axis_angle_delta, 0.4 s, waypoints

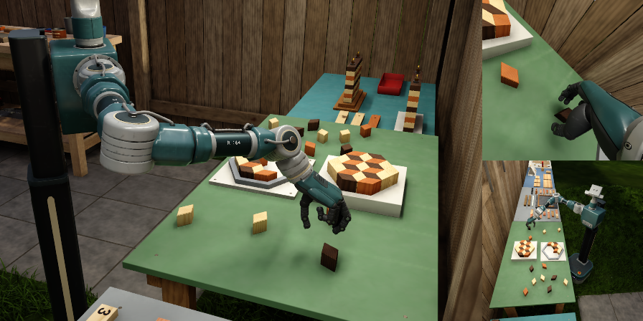R 482 -511 70, 0 0 -100, 86 -51 -1, 49, tips 15 15 124, 24 78 126, 6 79 125, -10 40 66, -21 39 59. Base. Camera -20 -1319 650, 32 85 -41, 94 -35 1

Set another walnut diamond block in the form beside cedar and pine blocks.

position: -0.5 -5.5 -0.9; rotation: -0.07 -0.09 -0.99 6.6; gripper: 4.9; thumb: 0.0 0.0 0.0; index: 0.0 0.0 0.0; middle: 0.0 0.0 0.0; ring: 0.0 0.0 0.0; little: 0.0 0.0 0.0
base: 0.0 0.0 0.0
